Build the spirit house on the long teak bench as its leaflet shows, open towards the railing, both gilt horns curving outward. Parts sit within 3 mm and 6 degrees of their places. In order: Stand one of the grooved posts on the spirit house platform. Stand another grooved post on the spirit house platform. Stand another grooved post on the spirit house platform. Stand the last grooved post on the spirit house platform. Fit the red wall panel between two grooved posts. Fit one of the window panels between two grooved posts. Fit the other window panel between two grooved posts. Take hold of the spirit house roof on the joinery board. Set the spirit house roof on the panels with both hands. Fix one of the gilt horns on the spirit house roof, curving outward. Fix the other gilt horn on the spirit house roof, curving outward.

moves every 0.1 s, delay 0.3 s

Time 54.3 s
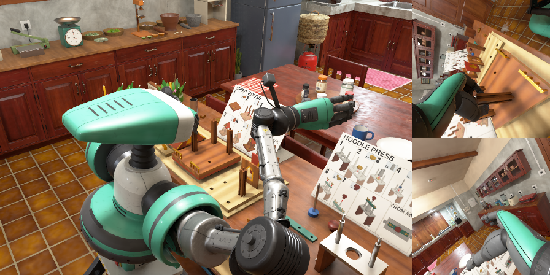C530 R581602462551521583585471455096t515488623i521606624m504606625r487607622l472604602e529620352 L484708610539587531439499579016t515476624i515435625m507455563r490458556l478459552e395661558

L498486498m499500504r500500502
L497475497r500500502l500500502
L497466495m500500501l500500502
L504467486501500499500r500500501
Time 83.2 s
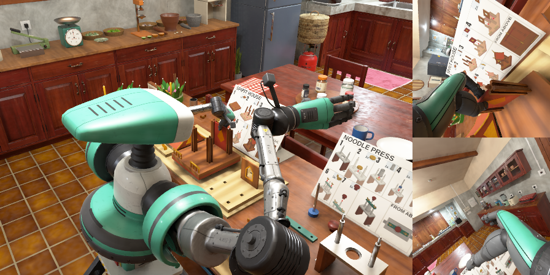C530 R581602462551521583585471455096t515488623i521606624m504606625r487607622l472604602e529620352 L519707617471588537426503433007t515467625i524446627m506445625r490457556l478458551e432670563

Lt500503500i500492498r500502506l501502506
Lr500501504l500501503
Lr500500504l500500503
Lr500500503l500500502
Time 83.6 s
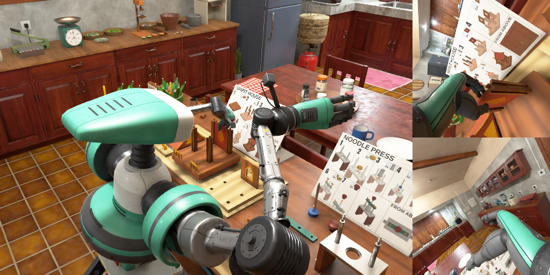C530 R581602462551521583585471455096t515488623i521606624m504606625r487607622l472604602e529620352 L519707617471588537426503433023t515473624i523435626m506435625r490459560l478460554e432670563

L499495499
L498486498r500500502
L497475496r500500502l501500501
L497466493r500501501
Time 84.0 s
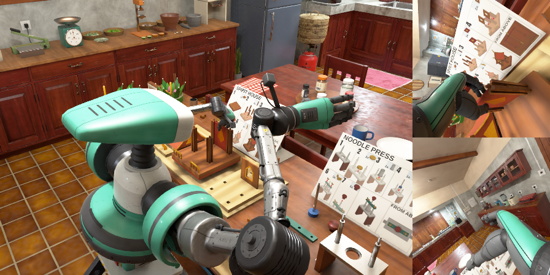C530 R581602462551521583585471455096t515488623i521606624m504606625r487607622l472604602e529620352 L518706617471588537426503433023t515472625i524434626m506435626r490459564l478460558e432670563

L503468482
L513480466500501501500l500501501
L522493453500502502500e518497499
L526500449
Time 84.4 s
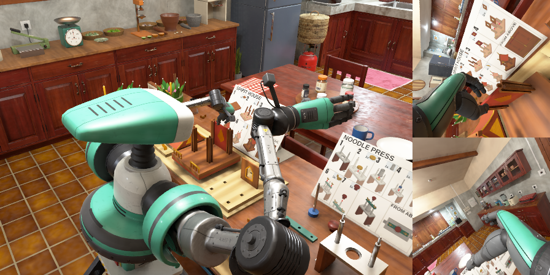C530 R581602462551521583585471455096t515488623i521606624m504606625r487607622l472604602e529620352 L518696614471588537426504433023t515472625i524434626m506435626r490460566l479460559e431668563

L527502448500501502500
L527504448500502502500
L526506449
L525511450500502502500
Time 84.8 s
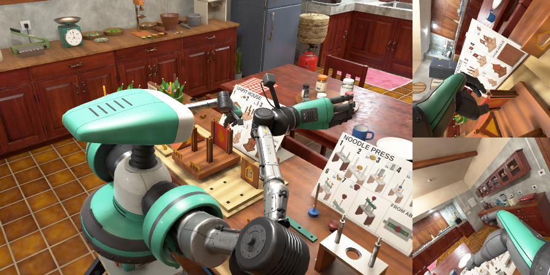C530 R581602462551521583585471455096t515488623i521606624m504606625r487607622l472604602e529620352 L528693593470588538424502435023t515472625i524434626m506435626r490460566l479461560e440667562

L525517453e530505488
L523524456
L520525461500501501500
L516526467
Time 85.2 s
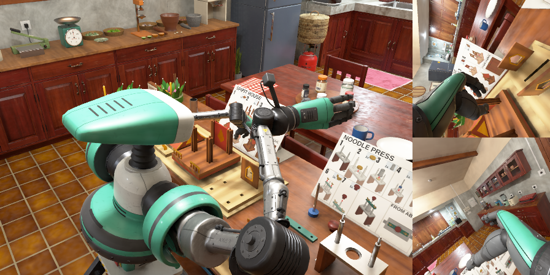C530 R581602462551521583585471455096t515488623i521606624m504606625r487607622l472604602e529620352 L538698573469587539422501437023t515472625i524434626m506435626r490460566l479461560e452670558

L513520476
L509515483
L505509490499501500500
L502504495
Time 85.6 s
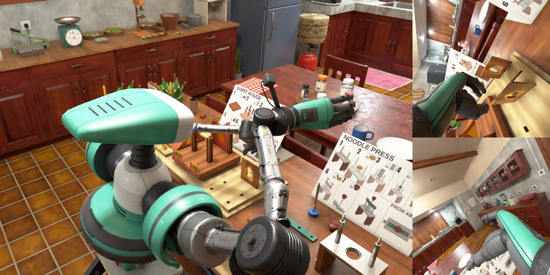C530 R581602462551521583585471455096t515488623i521606624m504606625r487607622l472604602e529620352 L545707560469586539422500438023t515472625i524434626m506435626r490460566l479461560e460673554

hold
hold
hold
hold
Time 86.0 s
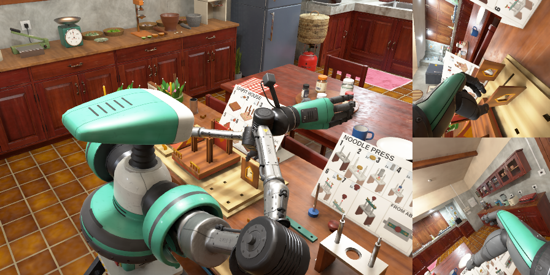C530 R581602462551521583585471455096t515488623i521606624m504606625r487607622l472604602e529620352 L547710556469587539421500438023t515472625i524434626m506435626r490460566l479461560e463675552

L499506501
L499513501
L499518501
L500518501
L500515500
L500511500e500501500
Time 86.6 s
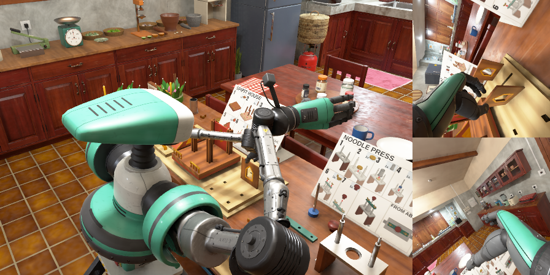C530 R581602462551521583585471455096t515488623i521606624m504606625r487607622l472604602e529620352 L547713557469587539421499438023t515472625i524434626m506435626r490460566l479461560e462676552

L500506500
L500501500
hold
hold
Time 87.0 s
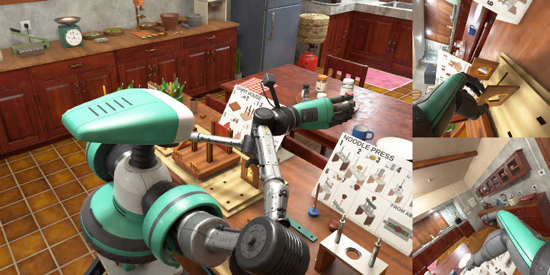C530 R581602462551521583585471455096t515488623i521606624m504606625r487607622l472604602e529620352 L547719557469587539421500438023t515472625i524434626m506435626r490460566l479461560e462678552

Lt500497500i500503500m500503500
Lt500494500i500506500m500505500
Lm500506500
Lt500495500i500506500m500506500
Lt500495500i500506500m500506500
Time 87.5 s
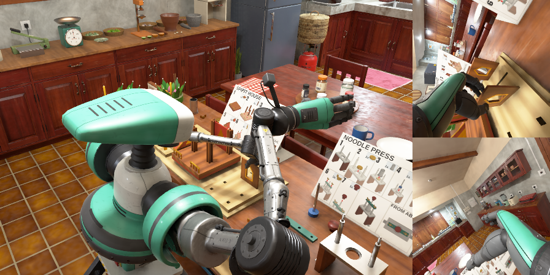C530 R581602462551521583585471455096t515488623i521606624m504606625r487607622l472604602e529620352 L547719557469587539421500438018t515470625i524437626m506437626r490460566l479461560e462678552

Lt500495500i500506500m500506500
Lt500495500i500506500m500506500
Lt500498499i499502499m500501499
Lt501494498i499503499m500502498r500499499l500500499
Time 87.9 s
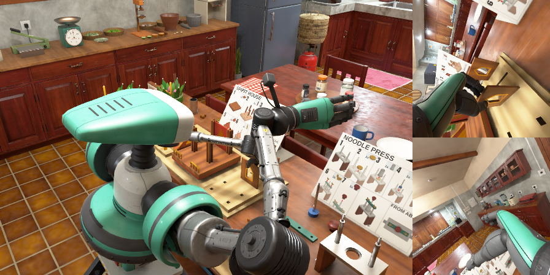C530 R581602462551521583585471455096t515488623i521606624m504606625r487607622l472604602e529620352 L547719557469587539421500438006t515464625i524443626m506444626r490460566l479461560e462678552

Lt501490496i499503498m500503497r500500497l501500497
L500499500m500504498
L500491500t501491497i499505498m500505498r500500497l501499497
L500483500r500500497l501499497
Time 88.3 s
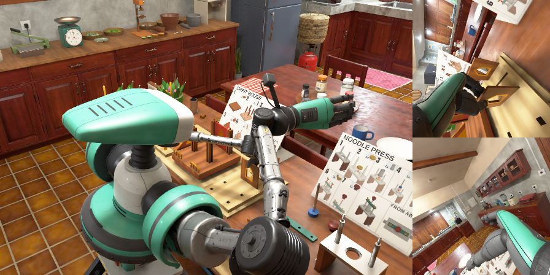C530 R581602462551521583585471455096t515488623i521606624m504606625r487607622l472604602e529620352 L547719557469587539421500438003t515463624i524445626m506445625r490460565l479461559e462678552

L499475500r500500497
L498471501500501500500r500500497l500500498
L496464503501504500500
L494458506501508500500r500499497l500500498
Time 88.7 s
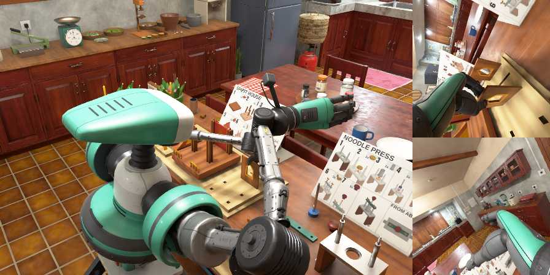C530 R581602462551521583585471455096t515488623i521606624m504606625r487607622l472604602e529620352 L547715557469587539421500438002t515462624i524445625m507445625r490460561l479460555e462677552

L491452509501512501500e484478513
L488449512502515501500
L487447513502516501500r499499499l500499499
L486448513502516501500
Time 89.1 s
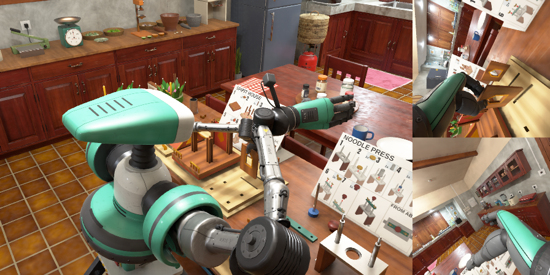C530 R581602462551521583585471455096t515488623i521606624m504606625r487607622l472604602e529620352 L545700559472587542417500445002t515462624i524446625m507445625r491460558l479460553e460672554

L483450516502518501500
L479455521502521500500r500499499l500499499
L473464528502524500500
L467475534502526500500
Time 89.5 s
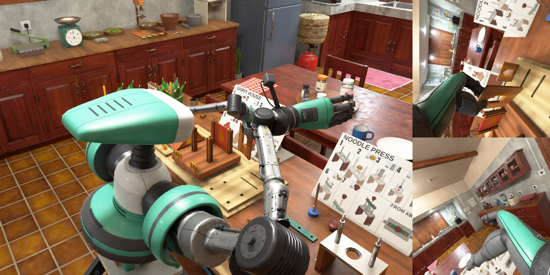C530 R581602462551521583585471455096t515488623i521606624m504606625r487607622l472604602e529620352 L540676565483585551405500469002t515462624i524446625m507445625r490459557l479459552e449662560

L463488539502527500500e436499506
L461497542503527499500
L460502542503527499500
L460504542502527499500
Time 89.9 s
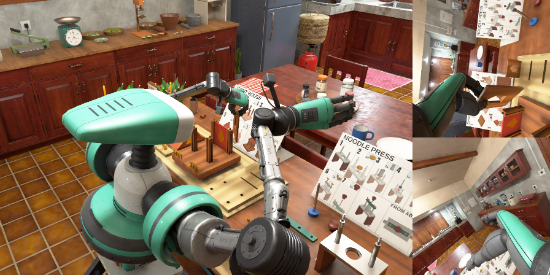C530 R581602462551521583585471455096t515488623i521606624m504606625r487607622l472604602e529620352 L528665578503583556400501504002t515462624i524446625m507445625r490458556l478458551e428660564

L461504543502526499500
L461505544502526499500
L462505543502526499500
L464504541502525499500
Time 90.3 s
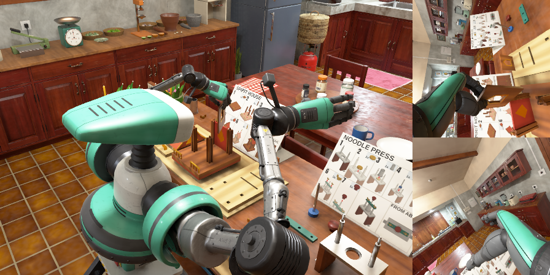C530 R581602462551521583585471455096t515488623i521606624m504606625r487607622l472604602e529620352 L512666595525580554409501541002t515462624i524446625m507445625r490458556l478458551e406660562

L469503535502522499500
L475503529502518499500
L482503520502513500500
L489502513501508501500
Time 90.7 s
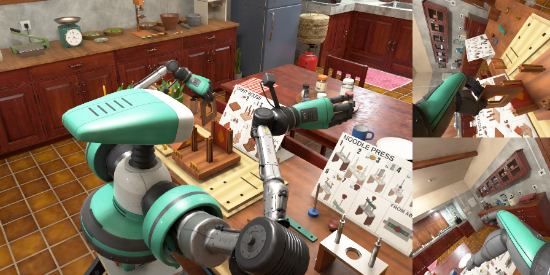C530 R581602462551521583585471455096t515488623i521606624m504606625r487607622l472604602e529620352 L498667611544578544428502569002t515462624i524446625m507445625r490458556l478458551e403660561

L494501506501504501500
hold
hold
L500500500
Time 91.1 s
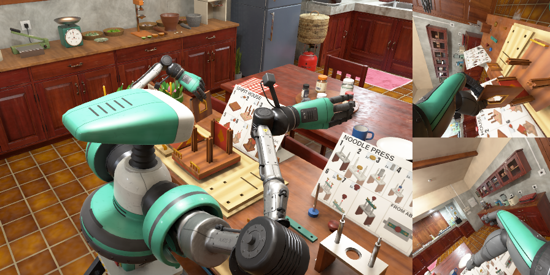C530 R581602462551521583585471455096t515488623i521606624m504606625r487607622l472604602e529620352 L493668617550577539438501578002t515462624i524446625m507445625r490458556l478458551e406661562

hold
hold
L502504499499501499500
L503507498498502498500
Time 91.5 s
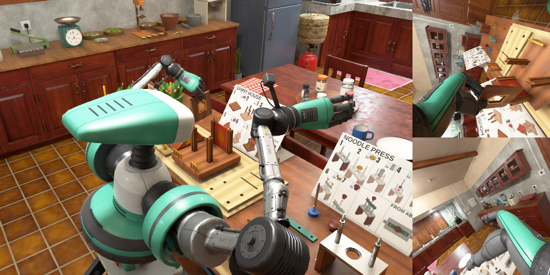C530 R581602462551521583585471455096t515488623i521606624m504606625r487607622l472604602e529620352 L493668617550577540438500578002t515462624i524446625m507445625r490458556l478458551e407661562

L503509498498503498500e500501500
L503507499499502498500e498500499
L502508499499501498500e497501499
L500509499e496501499
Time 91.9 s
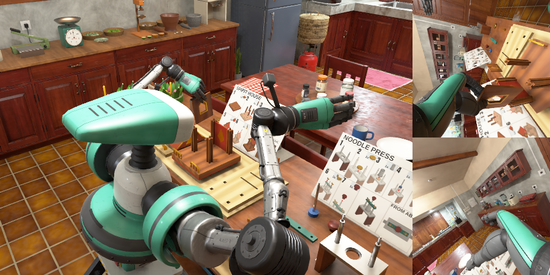C530 R581602462551521583585471455096t515488623i521606624m504606625r487607622l472604602e529620352 L494670617553577537440503580002t515462624i524446625m507445625r490458556l478458551e407662562

L497507498499501501500
L495503497
L496501499499500502500i499504499m499506498r500499500
L496500501
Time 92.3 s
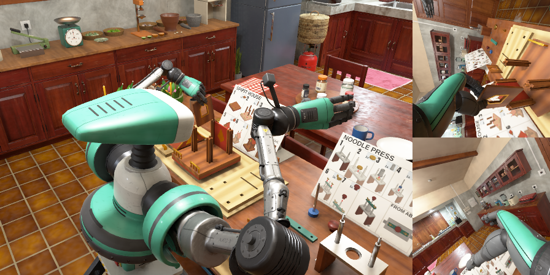C530 R581602462551521583585471455096t515488623i521606624m504606625r487607622l472604602e529620352 L494673616554576535441505580002t515462624i524446625m507445625r490458556l478458551e406662561

L497500503499500501500
L497501504499500501500
L500501503498500503500
L502502502497500505500
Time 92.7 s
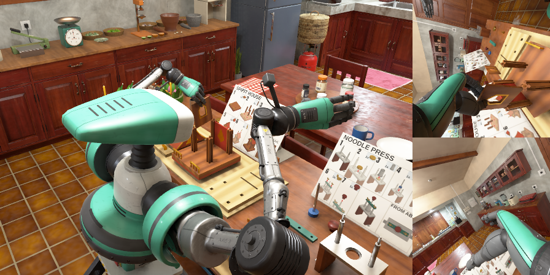C530 R581602462551521583585471455096t515488623i521606624m504606625r487607622l472604602e529620352 L492674616553578534441505581002t515462624i524445626m506446626r490457556l478458551e405662561

L507504505495500507500
L510506508494500508500
L511505507495500506500
L508502505
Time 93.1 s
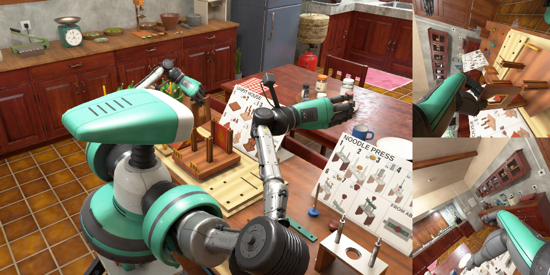C530 R581602462551521583585471455096t515488623i521606624m504606625r487607622l472604602e529620352 L493676618548582530441505580002t515462624i524445626m506446626r490457556l478458551e411662563

L505500501
L503500498
L502500496
L502500497
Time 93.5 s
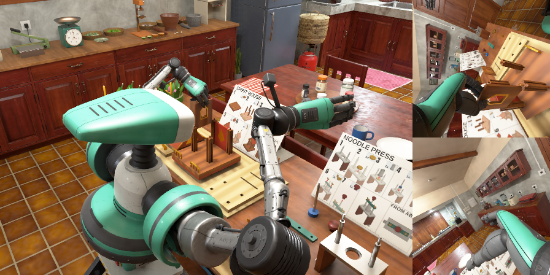C530 R581602462551521583585471455096t515488623i521606624m504606625r487607622l472604602e529620352 L496677620543586526440505580002t515462624i524445626m506446626r490457556l478458551e420661564

L500502499
L498503501
hold
L499500501
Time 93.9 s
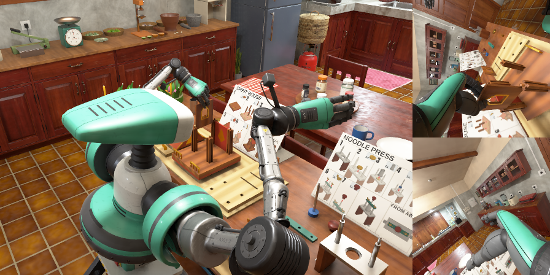C530 R581602462551521583585471455096t515488623i521606624m504606625r487607622l472604602e529620352 L497678619543586527440505580002t515462624i524445626m506446626r490457556l478458551e419661564

hold
hold
hold
L498500501500503500500
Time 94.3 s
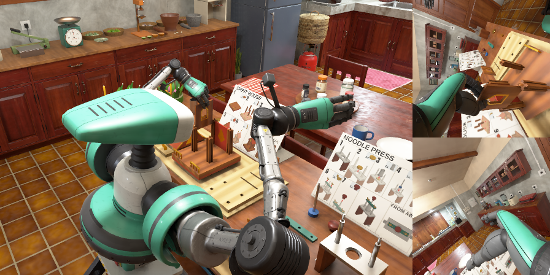C530 R581602462551521583585471455096t515488623i521606624m504606625r487607622l472604602e529620352 L497678619543586527440505580002t515462624i524445626m506446626r490457556l478458551e419661564

L496500502500505499500
L497499503500504499500
L498499503t500492498m500505497
L499500500500501500500
L501500498
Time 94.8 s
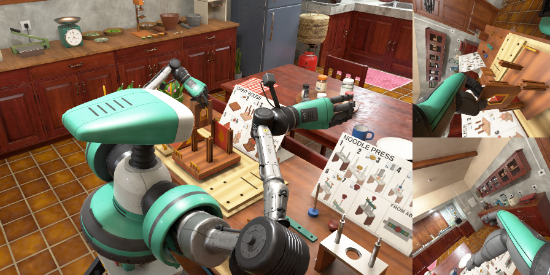C530 R581602462551521583585471455096t515488623i521606624m504606625r487607622l472604602e529620352 L496678620545586525444506583002t515462624i524445626m506446626r490457556l478458551e421661564

L502499497
L502499497
L502500497
L502500497
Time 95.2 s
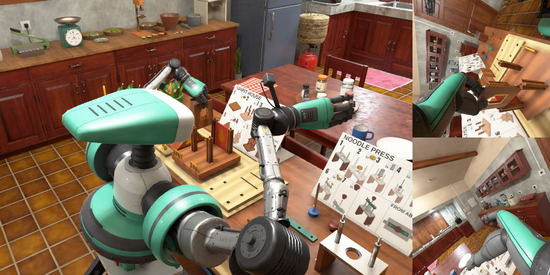C530 R581602462551521583585471455096t515488623i521606624m504606625r487607622l472604602e529620352 L496678620546586524445506583002t515463625i524445626m507446625r490457556l478458551e422661564

L502499497
L502499497
L500499499
L498500501
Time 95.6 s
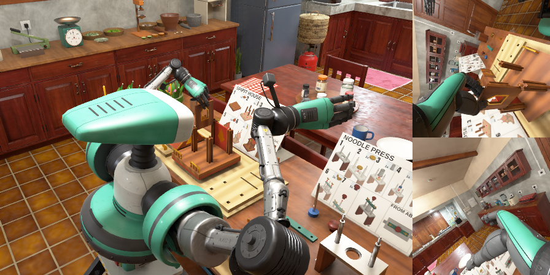C530 R581602462551521583585471455096t515488623i521606624m504606625r487607622l472604602e529620352 L497678619546586524445506583002t515463625i524445626m507446625r490457556l478458551e421661564

L497499503
L498499503
hold
hold
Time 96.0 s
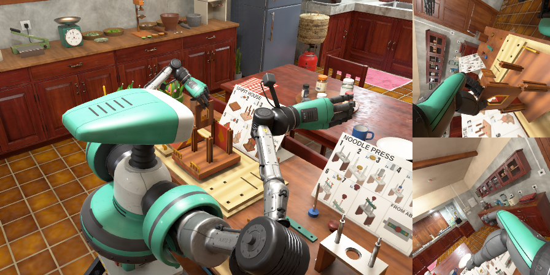C530 R581602462551521583585471455096t515488623i521606624m504606625r487607622l472604602e529620352 L497679619546586524445506583002t515463625i524445626m507446625r490457556l478458551e421661564

hold
hold
hold
L499500501499499501500
L498500501499498502500
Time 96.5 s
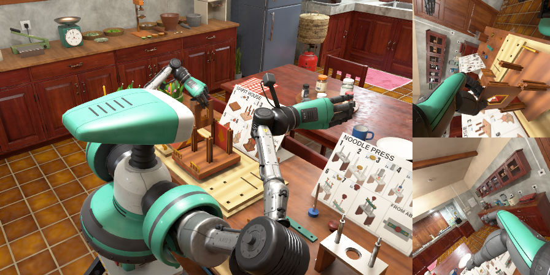C530 R581602462551521583585471455096t515488623i521606624m504606625r487607622l472604602e529620352 L496678619546586524445506583002t515463625i524445626m507446625r490457556l478458551e422661564

L498499502
L498499502500499501500
L499499500
L501499498
L502499497
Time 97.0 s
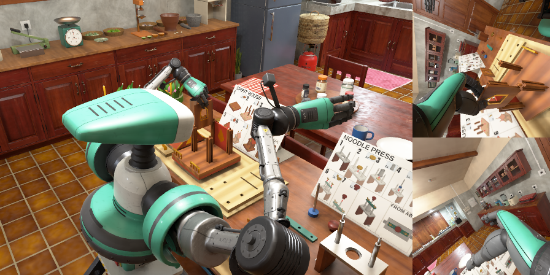C530 R581602462551521583585471455096t515488623i521606624m504606625r487607622l472604602e529620352 L496678620544587524443506582002t515463625i524445626m507446625r490457556l478458551e422661564

L502500497
L502500497
L502500497
L502499497
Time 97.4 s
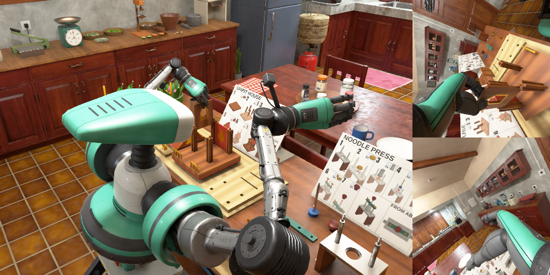C530 R581602462551521583585471455096t515488623i521606624m504606625r487607622l472604602e529620352 L496678619543587524443505582002t515463625i524445626m507446625r490457556l478458551e422661564

L502499497
L501499499
L499499501
L498499503
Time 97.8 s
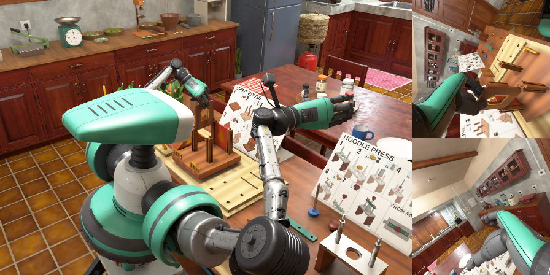C530 R581602462551521583585471455096t515488623i521606624m504606625r487607622l472604602e529620352 L497678618543587524443505582002t515463625i524446626m507446625r490457556l478458551e421661564

L497500503
hold
hold
hold
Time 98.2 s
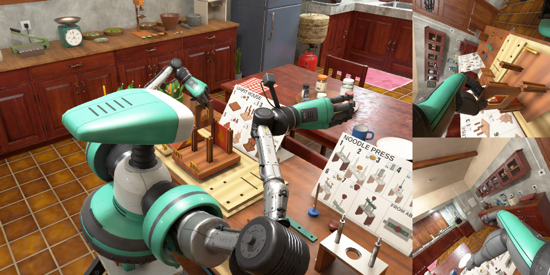C530 R581602462551521583585471455096t515488623i521606624m504606625r487607622l472604602e529620352 L497678619543587524443505582002t515463625i524446626m507446625r490457556l478458551e421661564

hold
hold
L500508500
L501517500
L501525500
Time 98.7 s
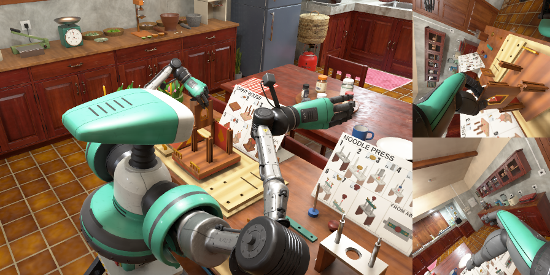C530 R581602462551521583585471455096t515488623i521606624m504606625r487607622l472604602e529620352 L496678619543587524443505582002t515463625i524446626m507446625r490457556l478458551e422661564

L500529500500500501500
L500531500
L501532500e495507499
L501531499
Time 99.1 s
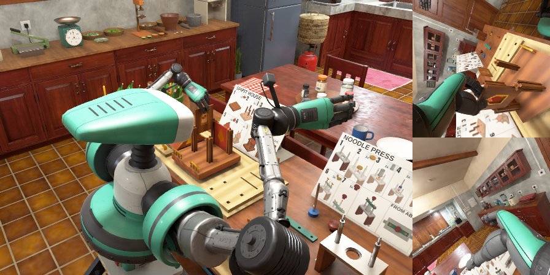C530 R581602462551521583585471455096t515488623i521606624m504606625r487607622l472604602e529620352 L497688619543587524443505582002t515463625i524446626m507446625r490457556l478458551e420665564

L500529500500501501500
L500523500
L500516500
L500511499
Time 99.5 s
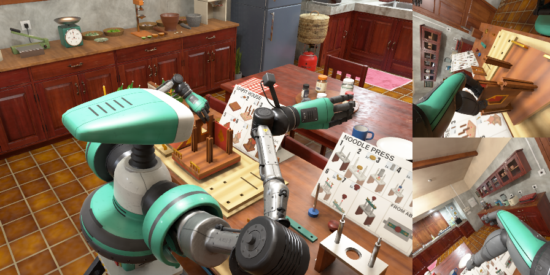C530 R581602462551521583585471455096t515488623i521606624m504606625r487607622l472604602e529620352 L497701619542588524443504582002t515463625i524446626m507446625r490457556l478458551e418668563

L500508499
L500504500
hold
hold
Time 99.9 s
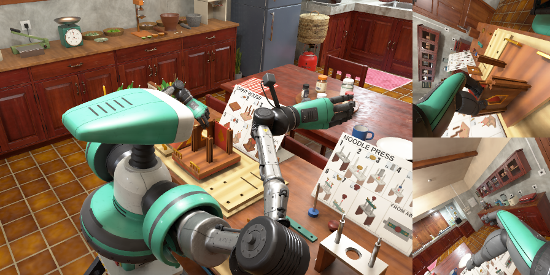C530 R581602462551521583585471455096t515488623i521606624m504606625r487607622l472604602e529620352 L497706619542588524444504583002t515463625i524446626m507446625r490457556l478458551e418669563

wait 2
Lt500495499i500502499m500502499
Lt500499500i500501500m500501500
Lt500501500i500499500m500499500
Lt500502500i500498500m500498500
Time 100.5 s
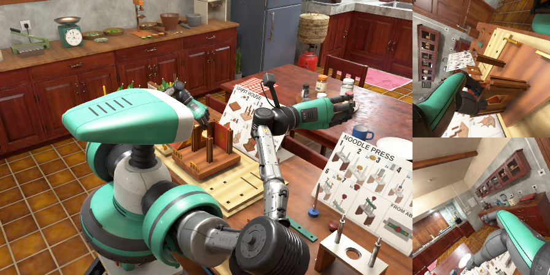C530 R581602462551521583585471455096t515488623i521606624m504606625r487607622l472604602e529620352 L497707619542588524444504583002t515463625i524445626m507446625r490457556l478458551e418670563

Lt500502500i500497500m500498500
Lt500503500i500497500m500497500
Lt500507500i499491500m500491500r500502503l500501503
Lm500491500r500503504
Lr500502506l501502506
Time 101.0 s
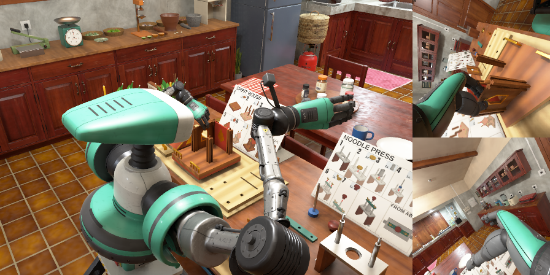C530 R581602462551521583585471455096t515488623i521606624m504606625r487607622l472604602e529620352 L497707619542588524444504583008t515466625i524443626m507444626r490457556l478458551e418670563

hold
Ll500500503
Lr500500502l500500502
Lr500500502l500500502
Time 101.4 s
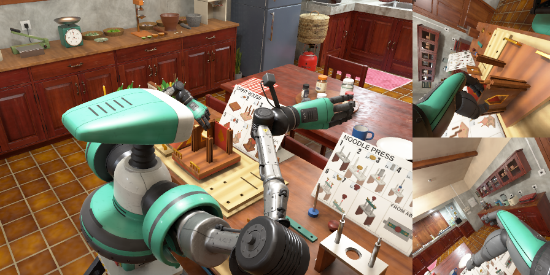C530 R581602462551521583585471455096t515488623i521606624m504606625r487607622l472604602e529620352 L497707619542588524444504583022t515472625i523435626m507434626r490460561l479460556e418670563

Lr500500502
L499495499r500500502
L498486498
L498475497500499500500
L499466494500497500500
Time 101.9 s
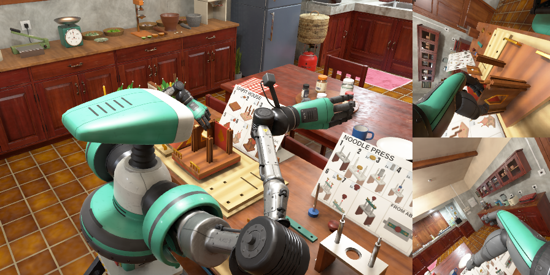C530 R581602462551521583585471455096t515488623i521606624m504606625r487607622l472604602e529620352 L497707619542588524444504583023t515472625i523434626m507434626r490460565l478461559e418670563

L510468488500490500500
L528479480499480501500
L542492473498472502500
L549499470498469501500e493497499
